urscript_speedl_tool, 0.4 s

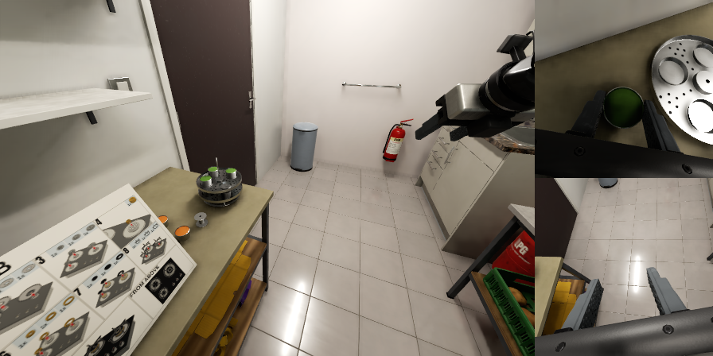R 352 136 393, 8 71 70, 99 0 -12, 57. L -743 510 225, -33 71 63, 89 0 46, 46. Base. Camera 542, 0 53 85, 100 0 0

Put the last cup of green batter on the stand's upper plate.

speedl(in_tool([0.000, 0.000, 0.000, 0.00, 0.00, 0.00]), a=5) # right
rq_move(123) # right
speedl(in_tool([0.053, 0.008, -0.033, 0.00, 0.00, 0.00]), a=5) # left
rq_move(171) # left
set_base([0.000, 0.000, 0.000])
